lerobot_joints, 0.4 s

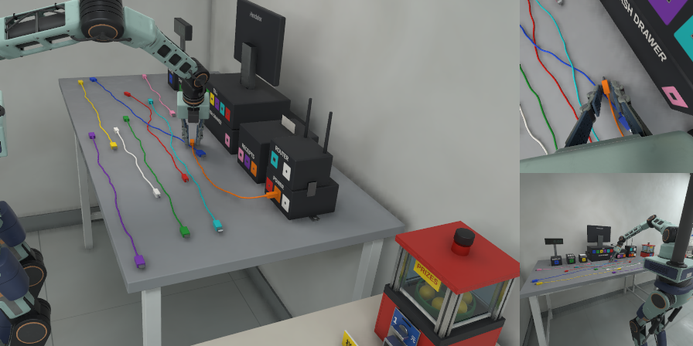R joints 33 67 49 86 -33 37 -57, 630 98 877, 13 41 -90, 96 -29 1, 23. Torso joints 419. Base. Camera 154 -1349 1547, 40 79 -46, 91 -41 8
{"j1.pos": 32.7, "j2.pos": 67.1, "j3.pos": 49.4, "j4.pos": 85.9, "j5.pos": -32.5, "j6.pos": 37.2, "j7.pos": -57.3, "grip.pos": 17, "t1.pos": 419.5, "forward.pos": 0.0, "left.pos": 0.0, "turn_left.pos": 0.0}

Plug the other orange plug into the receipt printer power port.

{"j1.pos": 32.6, "j2.pos": 67.2, "j3.pos": 49.3, "j4.pos": 85.9, "j5.pos": -32.6, "j6.pos": 37.1, "j7.pos": -57.3, "grip.pos": 0, "t1.pos": 419.4, "forward.pos": 0.2, "left.pos": 0.0, "turn_left.pos": 0.0}
